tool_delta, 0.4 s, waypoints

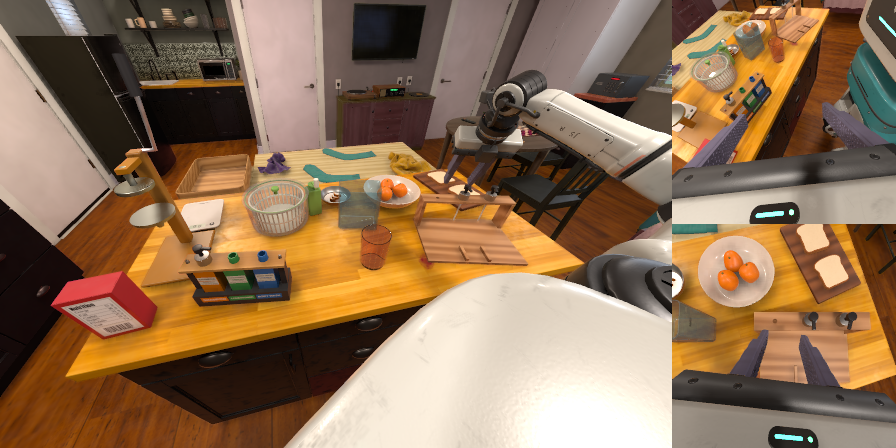R 353 315 575, 8 90 42, 98 1 -19, 53. L -301 191 43, 54 66 52, 68 3 -74, 128. Base. Head -42 40. Camera 531, 0 64 77, 100 0 0

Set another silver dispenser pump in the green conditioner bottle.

R522557543497501505500 L500500500 E500500
